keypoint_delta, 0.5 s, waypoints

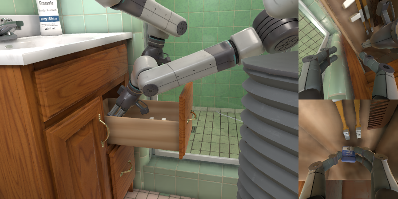R -137 349 820, -52 81 28, -43 4 -90, 28, tips 0 -23 145, 12 21 146, -12 23 146. L -23 241 892, -28 96 4, -74 -19 -64, 55, tips 0 37 145, 12 -35 146, -12 -35 146. Camera 671, -1 32 95, 100 4 0

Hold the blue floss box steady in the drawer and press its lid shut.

R496513511471496468496496490t500515495i500489496m500487496 L503487499496499499504501503t500500500i500500500m500500500
